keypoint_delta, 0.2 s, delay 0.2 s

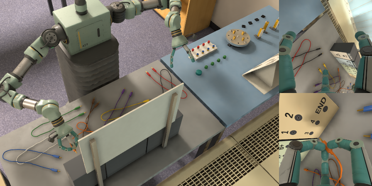R -285 1376 691, 45 71 -54, -46 70 55, 8, tips 0 -9 130, 13 6 132, -12 6 132. L 304 1217 1173, 35 67 -65, 33 -74 -59, 142, tips 0 82 147, 71 -41 147, -71 -41 147. Base. Camera 2317, 3 79 61, 100 -3 0

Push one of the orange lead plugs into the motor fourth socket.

R524535463485502491495491483t500499501i485498489m516498489 L501501499 B500500500
